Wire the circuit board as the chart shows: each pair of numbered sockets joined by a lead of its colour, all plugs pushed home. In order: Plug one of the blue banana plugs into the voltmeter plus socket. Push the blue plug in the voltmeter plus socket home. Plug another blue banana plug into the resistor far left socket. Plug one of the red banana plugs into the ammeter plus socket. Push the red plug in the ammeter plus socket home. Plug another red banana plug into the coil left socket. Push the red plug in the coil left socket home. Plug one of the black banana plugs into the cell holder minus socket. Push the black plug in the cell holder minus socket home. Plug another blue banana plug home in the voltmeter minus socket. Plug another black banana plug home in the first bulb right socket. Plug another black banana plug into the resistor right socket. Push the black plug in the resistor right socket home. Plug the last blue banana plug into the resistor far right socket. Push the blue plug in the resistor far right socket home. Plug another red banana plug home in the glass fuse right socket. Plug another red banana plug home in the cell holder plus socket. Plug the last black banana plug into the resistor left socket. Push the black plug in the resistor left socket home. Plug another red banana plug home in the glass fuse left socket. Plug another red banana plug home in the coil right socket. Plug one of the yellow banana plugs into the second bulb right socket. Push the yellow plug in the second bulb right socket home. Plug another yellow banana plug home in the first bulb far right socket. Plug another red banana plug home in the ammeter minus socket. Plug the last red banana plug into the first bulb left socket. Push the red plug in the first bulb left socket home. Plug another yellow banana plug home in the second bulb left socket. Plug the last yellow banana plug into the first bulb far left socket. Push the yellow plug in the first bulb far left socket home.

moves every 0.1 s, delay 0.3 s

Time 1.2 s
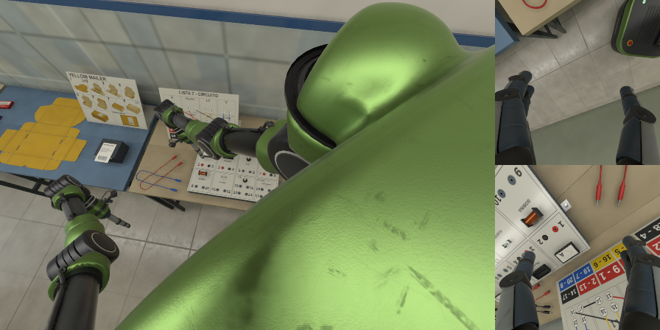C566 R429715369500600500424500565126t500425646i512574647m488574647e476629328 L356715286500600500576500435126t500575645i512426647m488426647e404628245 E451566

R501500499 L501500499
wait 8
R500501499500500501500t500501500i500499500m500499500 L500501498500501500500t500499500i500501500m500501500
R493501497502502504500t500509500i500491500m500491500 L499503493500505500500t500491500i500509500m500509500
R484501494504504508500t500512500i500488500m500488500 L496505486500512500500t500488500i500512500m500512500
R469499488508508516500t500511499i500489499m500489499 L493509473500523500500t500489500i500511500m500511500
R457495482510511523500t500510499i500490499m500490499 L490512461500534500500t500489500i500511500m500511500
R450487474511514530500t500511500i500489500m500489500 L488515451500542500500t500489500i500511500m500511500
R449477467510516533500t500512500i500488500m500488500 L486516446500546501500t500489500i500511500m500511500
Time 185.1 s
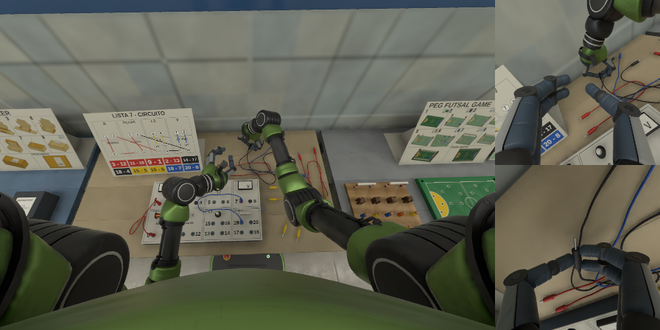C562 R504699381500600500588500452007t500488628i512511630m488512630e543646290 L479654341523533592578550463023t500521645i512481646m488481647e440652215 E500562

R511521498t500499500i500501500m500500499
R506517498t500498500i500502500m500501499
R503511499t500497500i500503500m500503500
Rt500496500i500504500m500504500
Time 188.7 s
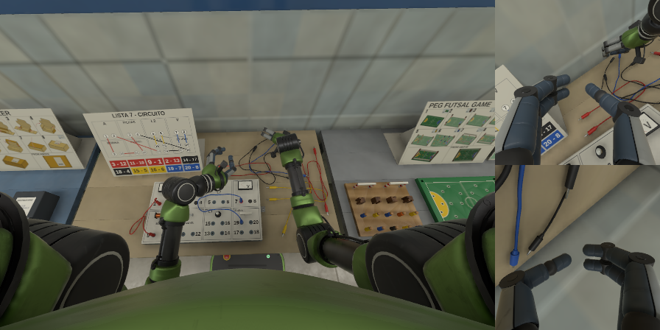C562 R524688394451551570420441487015t500483629i512515631m488515631e552655266 L479654341522533592578550463023t500521645i512481646m488481647e440652215 E500562

R505511508490459455500
R504511509488459456500
R504511509486460456500
R503510508485463460500
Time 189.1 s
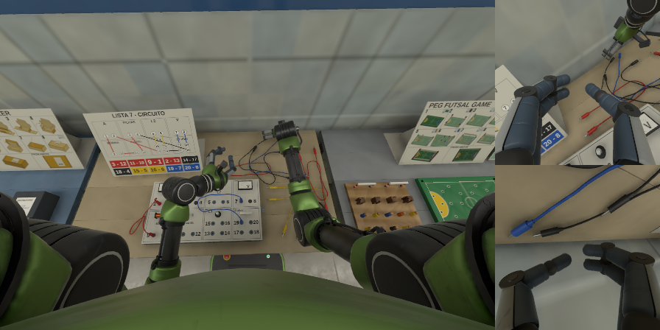C562 R526692396458580544415483449015t500483629i512515631m488515631e550652277 L479654341522533592578550463023t500521645i512481646m488481647e440652215 E500562

R503509506486469466500
R502506504489478476500
R501504501494487486500
R500502500497493493500
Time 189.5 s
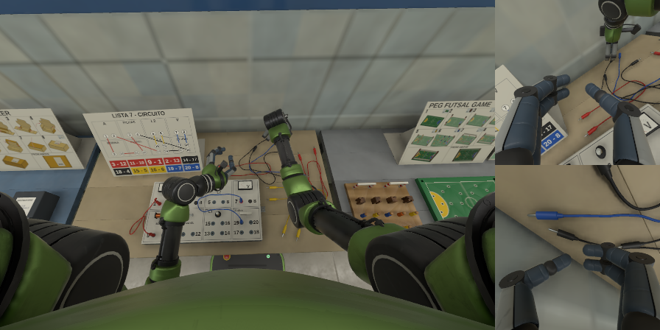C562 R528696398488598517444507418015t500483629i512515631m488515631e545647289 L479654341522533592578550463023t500521645i512481646m488481647e440652215 E500562

Rt500499501
hold
R499500502
hold
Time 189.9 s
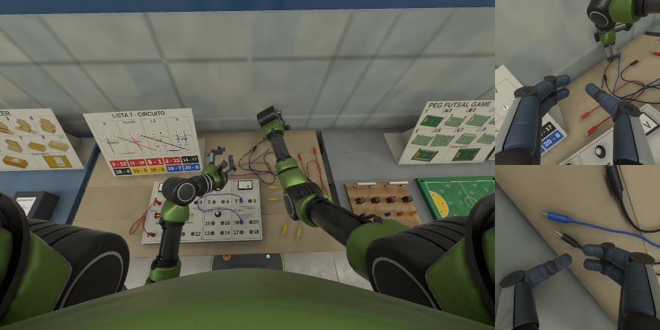C562 R529698399503600509458510410014t500484629i512515631m488515631e542643294 L479654341522533592578550463023t500521645i512481646m488481647e440652215 E500562

hold
R492500500500504506500t500505500i500495500m500495500
R484499498501509513500
R471497494502519523500t500505500i500495500m500495500
R461495490503527532500t500505500i500495500m500495500
R454490489504535539500t500505500i500495500m500495500
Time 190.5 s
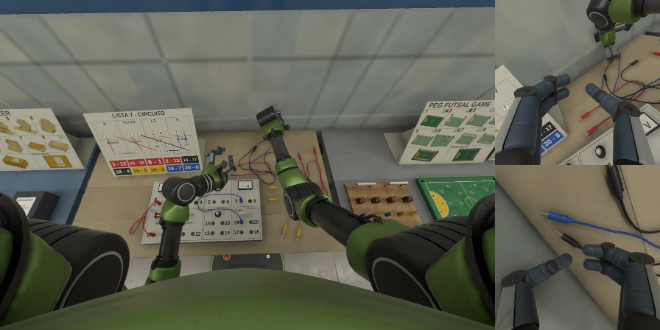C562 R528698399503600509458510410012t500485630i512515631m488514631e542643294 L479654341522533592578550463023t500521645i512481646m488481647e440652215 E500562

R453486490503539543500t500505500i500495500m500495500
R455482493502542544500t500502499i500499499m500499499
R460480495500543544500t500504497i500497498m500497498
R466477499498544543500t500506496i500495497m500495497
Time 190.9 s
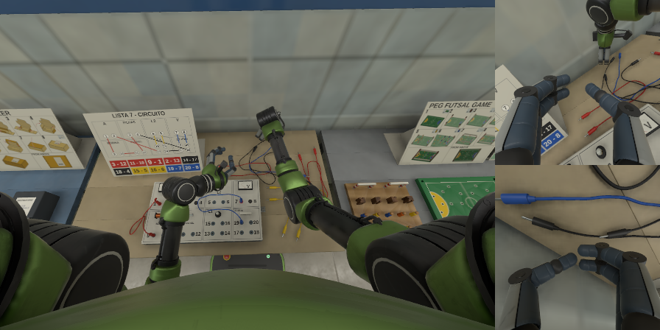C562 R517696396475596515435495424000t500492630i512508631m488508631e542645291 L479654341523533592578550463023t500521645i512481646m488481647e440652215 E500562

R473476501496544542500
R480477502494545541500t500503498i500497499m500497499
R486480503492546540500t500500501i500500501m500500501
R492483504490547539500
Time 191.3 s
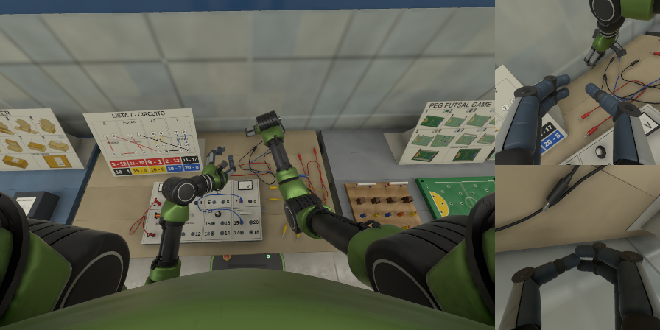C562 R502689395445575537418459460000t500496628i512505630m488505630e543648285 L479654341523533592578550463023t500521645i512481646m488481647e440652215 E500562

R498487503488547538500m500499500
R503492502486548537500
R507497501483548535500
R509503498481548534500
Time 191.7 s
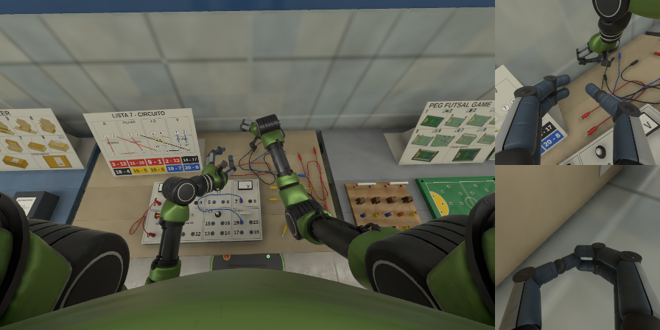C562 R496681397441552562436423504000t500495629i512505630m488505630e544650281 L479654341522533592578550463023t500521645i512481646m488481647e440652215 E500562

R511507495479548532500
R512513491477548531500
R511517488475548529500
R509522483472547528500
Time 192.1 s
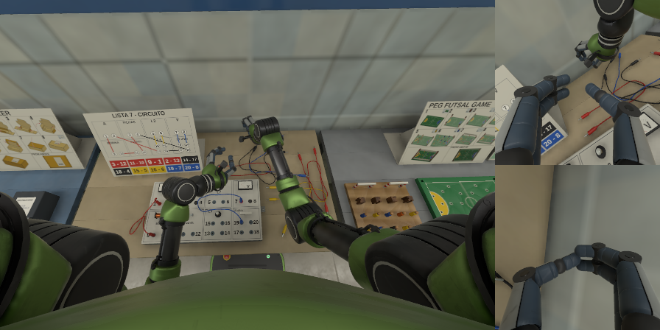C562 R498679398462545581484411542000t500495629i512505631m488505631e544651279 L479654341522533592578550463023t500521645i512481646m488481647e440652215 E500562

R506524478470547527500
R503526473468546525500
R499526468466546523500
R495524464463545521500
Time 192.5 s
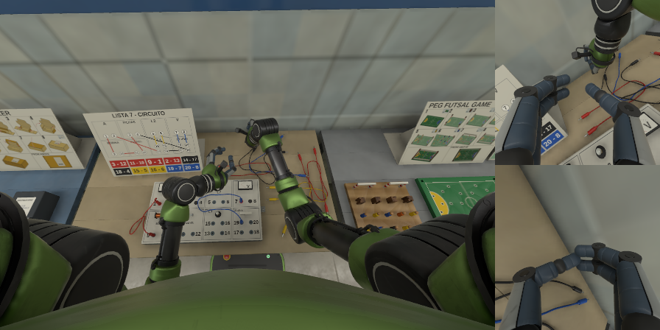C562 R502684395489559580541429558000t500495629i512505631m488505631e544651280 L479654341522533592578550463023t500521645i512481646m488481647e440652215 E500562

R490522461461543520500
R486519459461541518500
R484518459462537516500
R485519465468530512500
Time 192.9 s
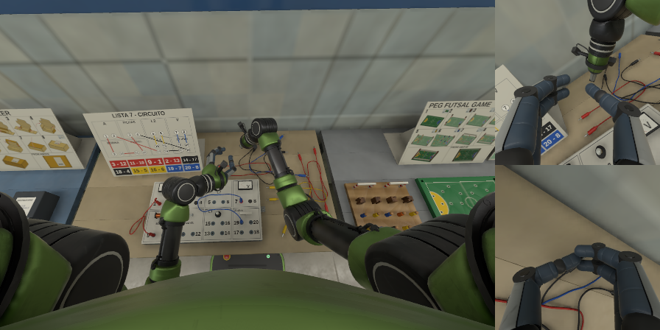C562 R503693385506584554583466544000t500495629i512505631m488505631e543650282 L479654341522533592578550463023t500521645i512481646m488481647e440652215 E500562

R489522473476522508500
R493525484486513505500
R496524492
R496519499
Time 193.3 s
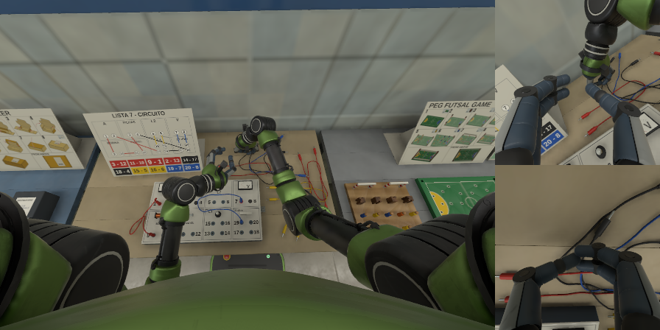C562 R499699373504599517598493516000t500495629i512505631m488505631e542648285 L479654341522533592578550463023t500521645i512481646m488481647e440652215 E500562

R493513503
R487507507
R482504510t500502499i500498499m500498499
R478503512t500504498i500496498m500496498
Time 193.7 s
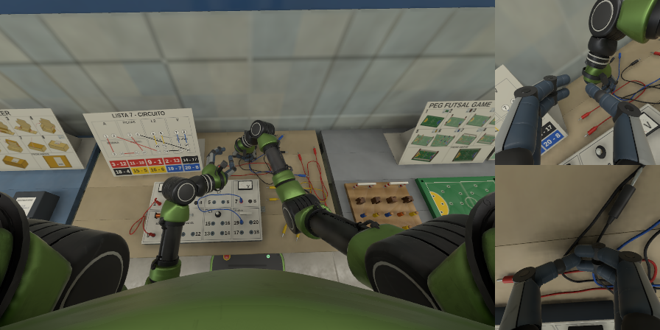C562 R496706367500600500600500501000t500495629i512505631m488505631e542648286 L479654341522533592578550463023t500521645i512481646m488481647e440652215 E500562

R475503514t500505497i500495497m500495497
R475503514
R477502513t500503498i500496498m500496498
R483500509t500499499i500500499m500500499
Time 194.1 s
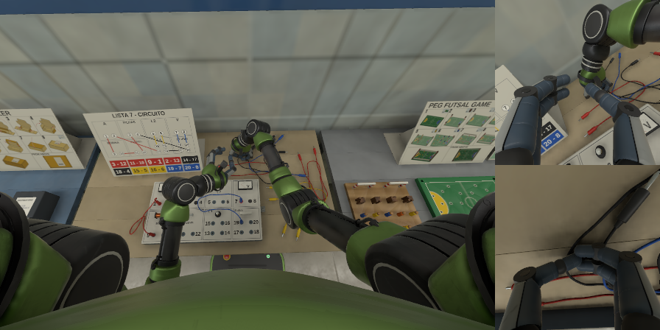C562 R491708370499600500600501501000t500497628i512505630m488504630e539645290 L479654341522533592578550463023t500521645i512481646m488481647e440652215 E500562

R489496506t500491502i500506501m500507501
R494488503t500487502i500511501m500511501
R498479502500500500500t500488502m500510501
R504472503500503500500
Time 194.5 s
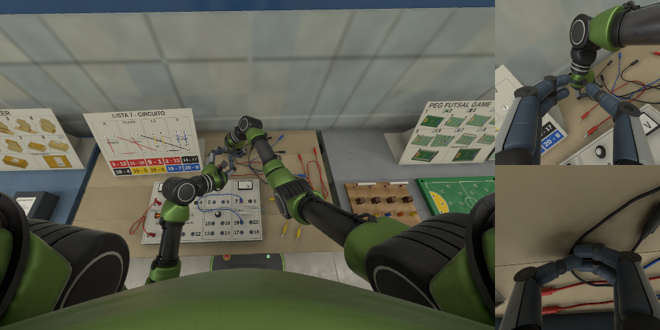C562 R483708374499600500600501501000t500497627i512504629m488504630e534641296 L479654341522533592578550463023t500521645i512481646m488481647e440652215 E500562

R512470505500508500500
R526473512500519500500
R540479519500529500500
R552487525500539500500
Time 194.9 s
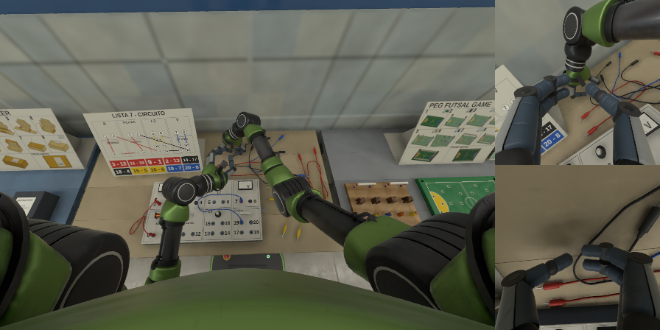C562 R482703375499600500600501501013t500484629i512514630m488514630e534640297 L479654341522533592578550463023t500521645i512481646m488481647e440652215 E500562

R559492529500544500500
R563498530500547500500
R563502530500547499500
R556504526500542499500
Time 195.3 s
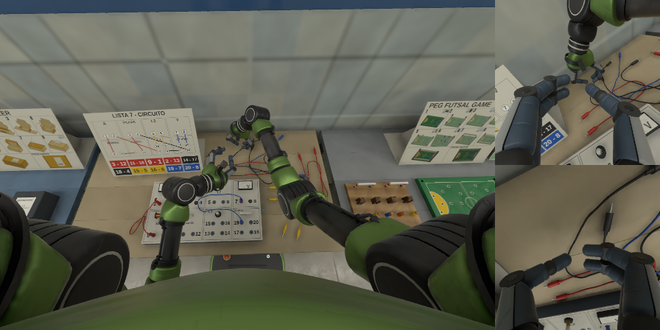C562 R493695381499600500596501474015t500483629i512515630m488515631e539642295 L479654341523533592578550463023t500521645i512481646m488481647e440652215 E500562

R545505522500534499500
R530504514501523499500
R517502508501513499500
R507501503
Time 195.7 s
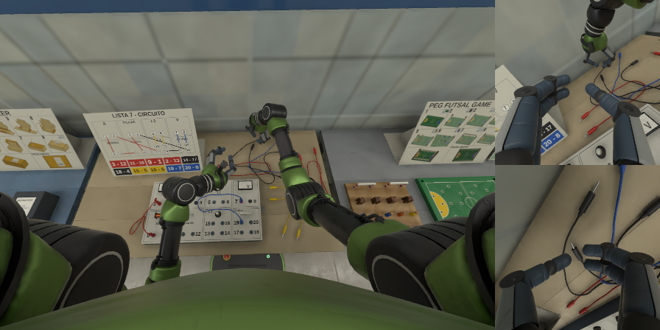C562 R513695391499600499571500429015t500483629i512515630m488515631e544643295 L479654341523533592578550463023t500521645i512481646m488481647e440652215 E500562

hold
hold
R500501499500500500500
hold
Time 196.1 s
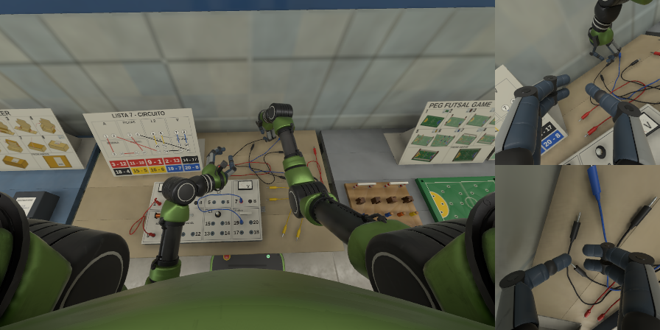C562 R521696395499600500555500416015t500483629i512515630m488515631e546643295 L479654341522533592578550463023t500521645i512481646m488481647e440652215 E500562

R500500499
R502502500501501501500
R504505502503503502500
R507512505506506503500
R510519507509509504500
R511525507509510504500
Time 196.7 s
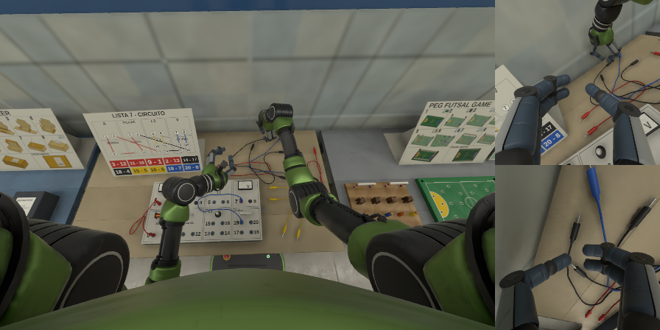C562 R521696395499600500554500416015t500483629i512515630m488515631e546643295 L479654341522533592578550463023t500521645i512481646m488481647e440652215 E500562

R510527506508509504500
R506526504
R503523502503503501500
R501518501t500505500i500495500m500495500
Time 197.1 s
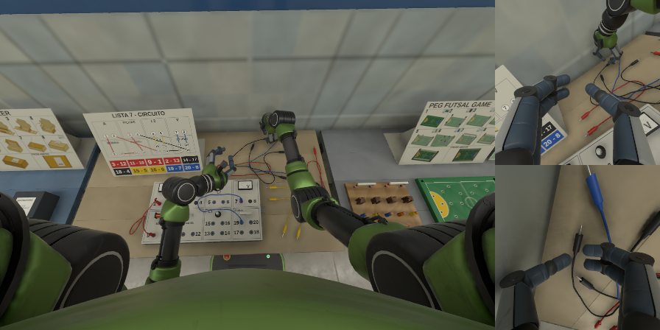C562 R524702397495600509546510412015t500483629i512515630m488515631e548645292 L479654341522533592578550463023t500521645i512481646m488481647e440652215 E500562

R501513501
R500511500t500505500
Rt500501500i500501501m500501501
R500507499t500503498i500500501m500500501
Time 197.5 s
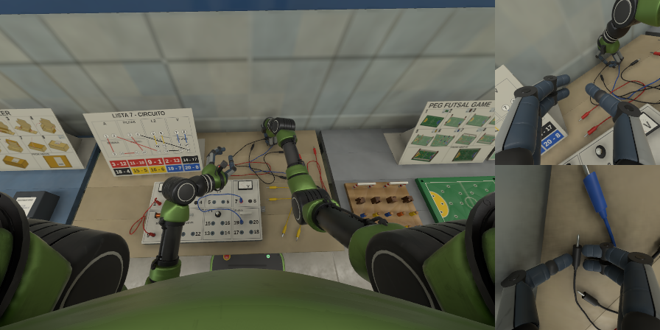C562 R525708399494599513542514410010t500486629i512513630m488513630e548646291 L479654341522533592578550463023t500521645i512481646m488481647e440652215 E500562

R500503499t500505497i500498500m500498500
R500494498t500506496i500496499m500497499
R500481499
R500470499m500496499
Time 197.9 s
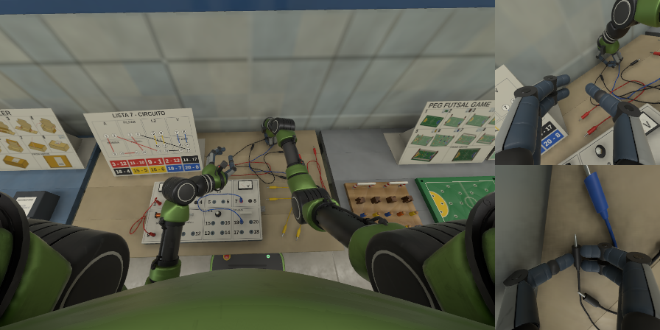C562 R525708399494599513542514410008t500487629i512512629m488511629e548646292 L479654341522533592578550463023t500521645i512481646m488481647e440652215 E500562

R500464499
R500470499
R500481499
hold
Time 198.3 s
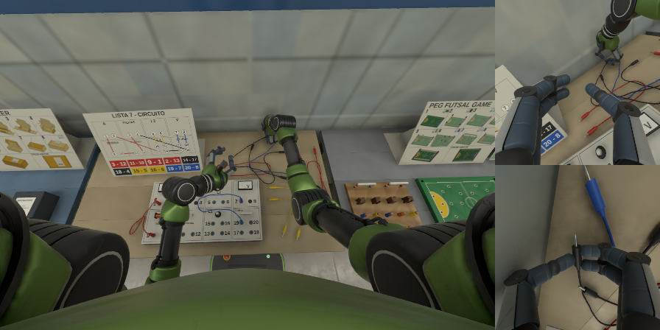C562 R525702398494599513542514410007t500488628i512512630m488511630e548646290 L479654341522533592578550463023t500521645i512481646m488481647e440652215 E500562

hold
hold
Rt500504499i500495498m500495497
hold
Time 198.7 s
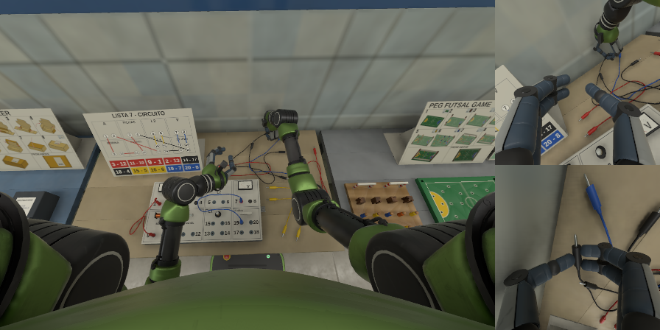C562 R525696398494599512542514410006t500488628i512512630m488511630e549646290 L479654341522533592578550463023t500521645i512481646m488481647e440652215 E500562

R496501499
R490500499501500500500
R480500499
R472499499502499500500
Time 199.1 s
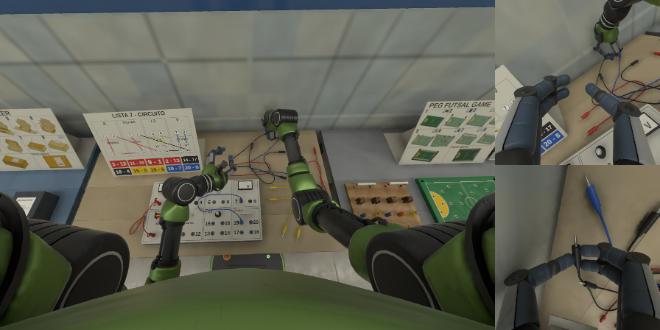C562 R525696398494599512542514410006t500488629i512511630m488511630e549646290 L479654341522533592578550463023t500521645i512481646m488481647e440652215 E500562

R465498499503499500500
R461497498503498500500
R459495497503495500500
R459492495503491500500
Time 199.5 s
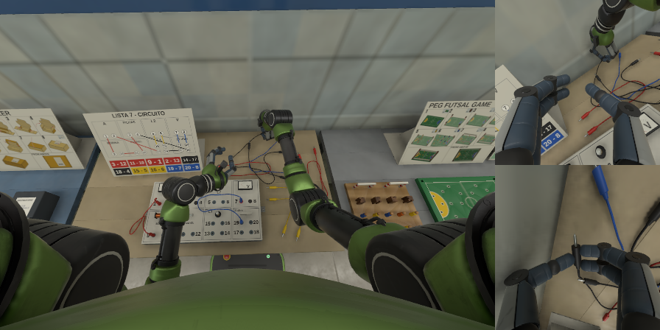C562 R519696398494599514542515411006t500488629i512511630m488511629e547646290 L479654341522533592578550463023t500521645i512481646m488481647e440652215 E500562

R459488493504487499500
R460486492504484498500
R464485493503484498500
R471487494503486499500
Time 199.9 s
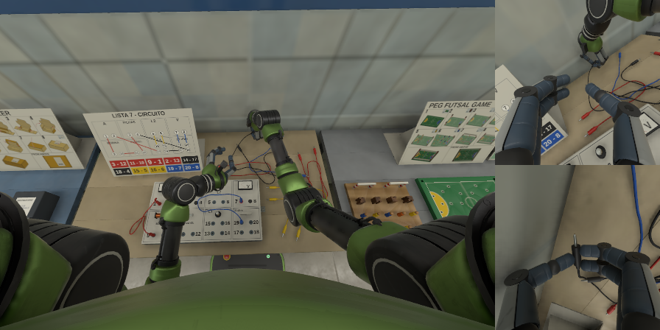C562 R505693398494598517548518414006t500488629i512511630m488511629e543645290 L479654341522533592578550463023t500521645i512481646m488481647e440652215 E500562

R481491496502491499500
R489496497501494500500
hold
hold
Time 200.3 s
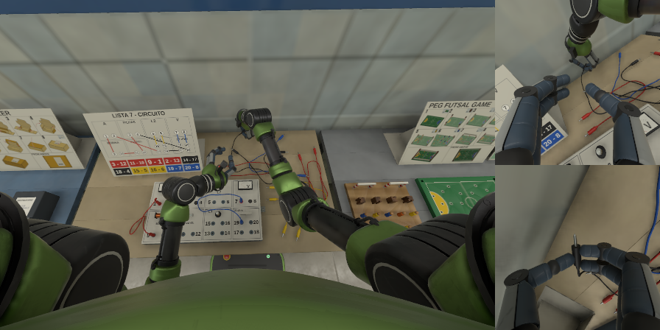C562 R494689396493598519562520424006t500488629i512511630m488510629e539645291 L479654341522533592578550463023t500521645i512481646m488481647e440652215 E500562

Ri500495497
hold
hold
hold
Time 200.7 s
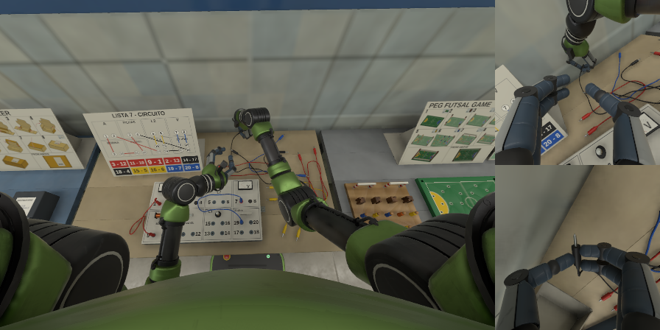C562 R492688395492598519565520426006t500488629i512511630m488510629e538645291 L479654341522533592578550463023t500521645i512481646m488481647e440652215 E500562

R500504499499501499500
R500510499
R499519499497500498500
R498527499495500498500
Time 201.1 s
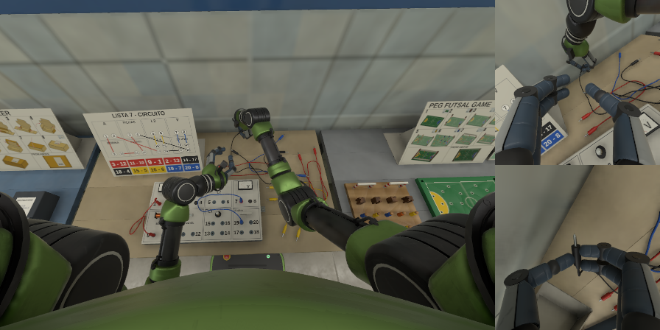C562 R492688395492598519565520426006t500488629i512511629m488510629e538645291 L479654341522533592578550463023t500521645i512481646m488481647e440652215 E500562

R496532499494500498500
R494533499494499497500
R490528499496496497500
R485521498497494498500
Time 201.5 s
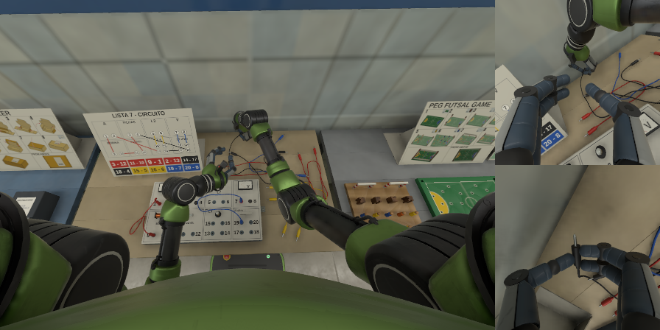C562 R492694395494599515565515425006t500488629i512511629m488510629e538644292 L479654341522533592578550463023t500521645i512481646m488481647e440652215 E500562

R479513497499491498500
R476507497500490499500
R477503497500490499500
R481501498500492499500
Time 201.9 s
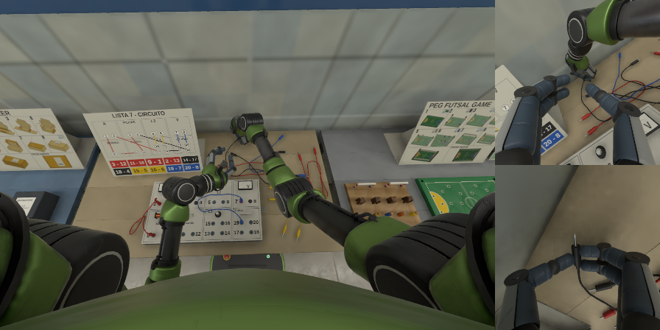C562 R488703395497599510568510427006t500487629i512511629m488510629e535641296 L479654341522533592578550463023t500521645i512481646m488481647e440652215 E500562

R487501498500494500500
R493500499
hold
hold
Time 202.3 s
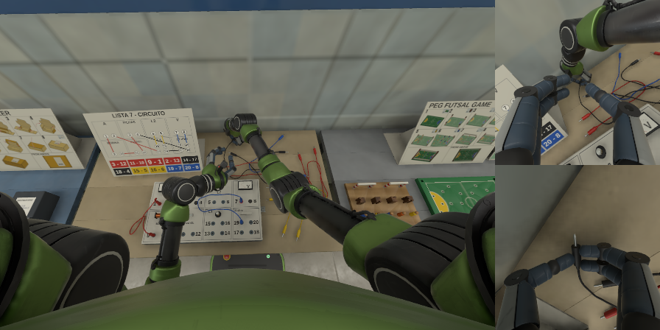C562 R481704394497599510576509435006t500487629i512511629m488510629e532638299 L479654341522533592578550463023t500521645i512481646m488481647e440652215 E500562

hold
R499496498501499500500 L499500503500502503500
R498489496502499500500 L497501507499505505500
R496479492504498501500 L497502513498508507500
